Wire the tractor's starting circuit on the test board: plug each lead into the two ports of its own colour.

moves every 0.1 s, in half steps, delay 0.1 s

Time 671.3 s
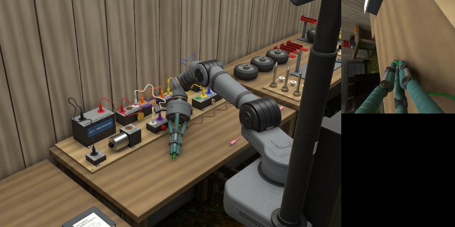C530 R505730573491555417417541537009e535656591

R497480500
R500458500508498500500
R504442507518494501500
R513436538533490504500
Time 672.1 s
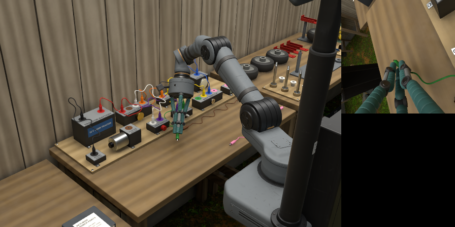C530 R509713587493579439412524541009e540630585

R538482601552488507500
R538484599552486507500
R538482599552486507500
R542484600554488508500
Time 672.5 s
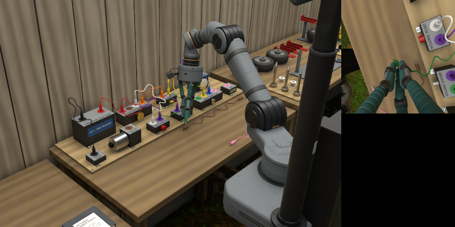C530 R518709609493596473407504537009e549619580

R541486599554488508500
R542488597552488507500
R541490596552488507500
R542494597551488508500
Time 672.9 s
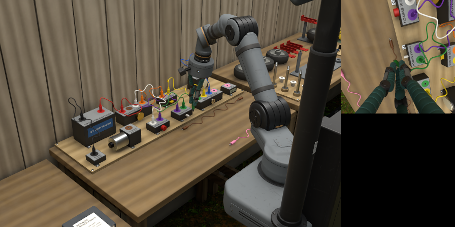C530 R527706631488599511404486526009e558610573

R542496594551488508500
R535498585547488507500
R522502569537492505500
R508510555520496503500
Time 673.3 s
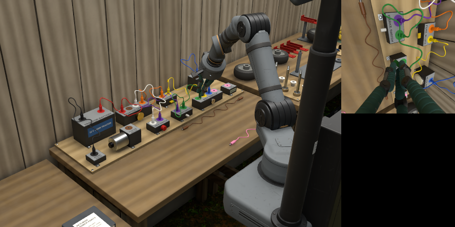C530 R535705651480587545404474509009e567607572

R495516542507498501500
R489514531
R485512519
R490506507
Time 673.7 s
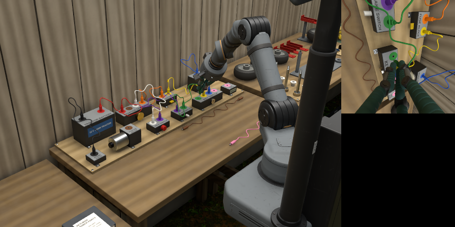C530 R535707661478583552404472504009e568611577

hold
hold
R501508501
R500516503
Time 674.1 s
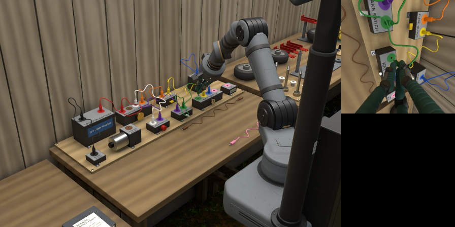C530 R534708662478582552404472504009e567612578

R499518501
R500514500
R501510499
R501510499
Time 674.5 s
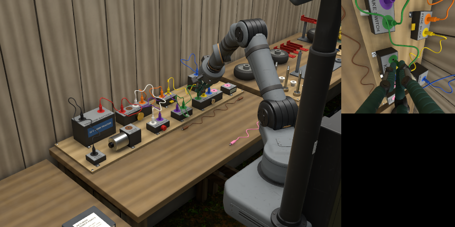C530 R534711662478582552404472504009e567614580

R500514500
R499518499
R500526497
R500530497
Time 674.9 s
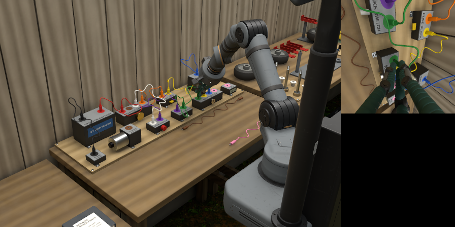C530 R534712662478582553404471504009e567615580

R501534496
R500538497494500497500
R503534497
R501532499
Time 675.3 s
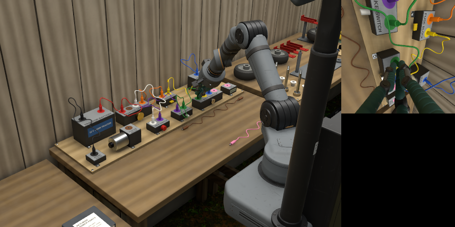C530 R534714662477580555404471503009e567616581

R501522499
R500510500
R501504501
R500498503
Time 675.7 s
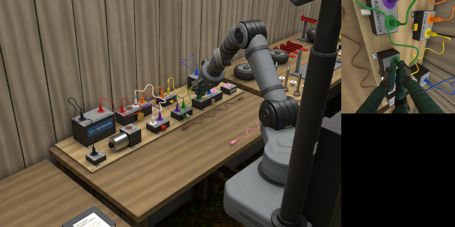C530 R534714662478582553404472504009e566615581

R500496503
hold
hold
R500496503503500500512
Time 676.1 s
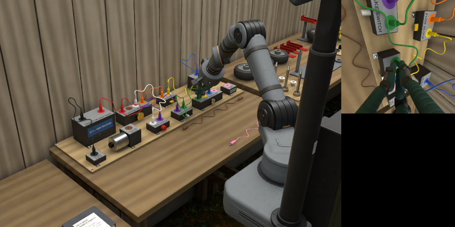C530 R534714662479583551404472505009e566615581

hold
R500498500
hold
hold
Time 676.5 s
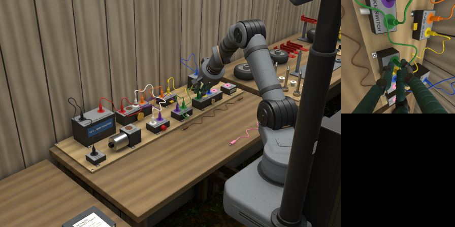C530 R534713663479582552404472504021e566615581

hold
R501496493
R507484484
R512472473499498499500
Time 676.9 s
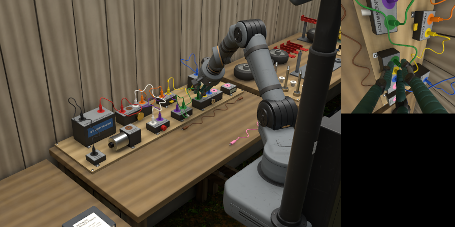C530 R534712662479582552404472504021e566615580

R515464464499496496500
R517466469497490489500
R515472479496478476500
R518478490493470465500
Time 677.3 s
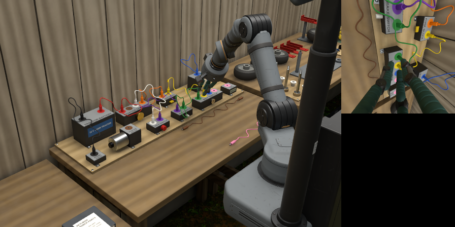C530 R538705655481584550402478499021e568608574

R525480497491464458500
R530480507492462456500
R533482515492462456500
R533488521491462455500
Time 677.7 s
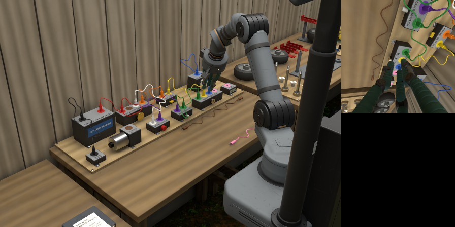C530 R543700655495591542404508472021e566608573

R530492527491462455500
R530494529492462456500
R530496532492460456500
R530498532492460456500
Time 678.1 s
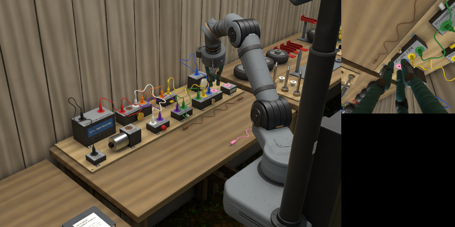C530 R550698661514592537424534444021e561614579

R529500534494462455500
R531504534495462456500
R530508535494460458500
R534510536492462456500
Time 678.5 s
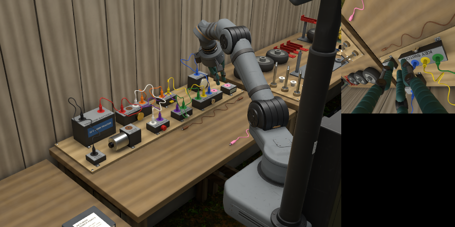C530 R557699668532587538458549424021e555622585

R533514538494462455500
R533520538494460455500
R533524538494460458500
R537532539494462458500
